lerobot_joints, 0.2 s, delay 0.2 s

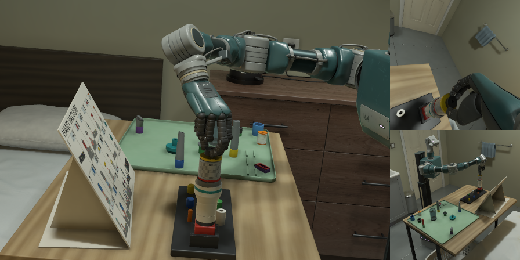R joints 96 0 -82 48 122 -83 -64, 574 167 237, 0 -1 -100, -39 92 -1, 23, tips 14 26 125, 23 64 125, 6 63 126, -10 40 66, -21 39 60. Torso joints 643. Base. Camera 880 1192 615, -24 -92 -31, -97 23 7
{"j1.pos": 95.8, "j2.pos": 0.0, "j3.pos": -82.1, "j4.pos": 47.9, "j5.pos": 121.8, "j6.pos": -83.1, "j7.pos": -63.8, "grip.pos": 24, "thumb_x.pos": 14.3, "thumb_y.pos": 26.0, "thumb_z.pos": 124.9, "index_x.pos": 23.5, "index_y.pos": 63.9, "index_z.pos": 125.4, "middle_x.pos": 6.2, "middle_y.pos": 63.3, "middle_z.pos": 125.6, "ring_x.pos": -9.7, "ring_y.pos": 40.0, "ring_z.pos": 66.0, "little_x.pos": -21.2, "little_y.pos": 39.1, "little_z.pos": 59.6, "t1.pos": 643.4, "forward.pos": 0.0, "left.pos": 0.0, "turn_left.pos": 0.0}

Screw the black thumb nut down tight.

{"j1.pos": 104.7, "j2.pos": 12.0, "j3.pos": -96.1, "j4.pos": 76.8, "j5.pos": 107.7, "j6.pos": -53.2, "j7.pos": -5.3, "grip.pos": 5, "thumb_x.pos": 16.7, "thumb_y.pos": 46.2, "thumb_z.pos": 119.3, "index_x.pos": 22.6, "index_y.pos": 58.7, "index_z.pos": 123.6, "middle_x.pos": 5.5, "middle_y.pos": 55.6, "middle_z.pos": 121.7, "ring_x.pos": -9.7, "ring_y.pos": 40.0, "ring_z.pos": 61.9, "little_x.pos": -20.2, "little_y.pos": 39.1, "little_z.pos": 56.6, "t1.pos": 643.6, "forward.pos": 0.0, "left.pos": -0.1, "turn_left.pos": 0.0}
